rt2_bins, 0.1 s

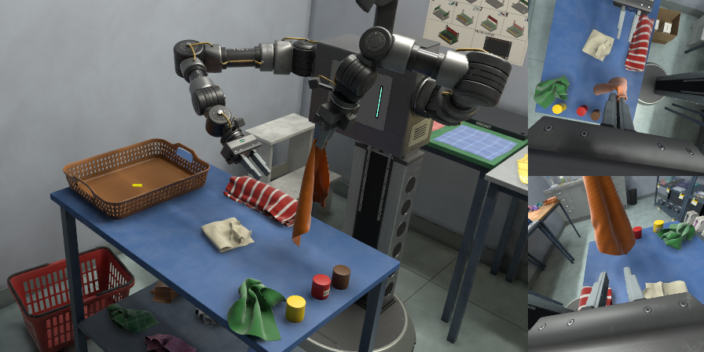R 469 -66 171, 0 88 -47, 100 0 0, 28. L 468 128 337, 0 -34 -94, -100 0 0, 2. Base. Camera 1591 918 947, -67 -58 -47, -68 73 7

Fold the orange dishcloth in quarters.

0 128 128 128 128 128 128 189 128 128 128 128 128 128 255 128 128 128
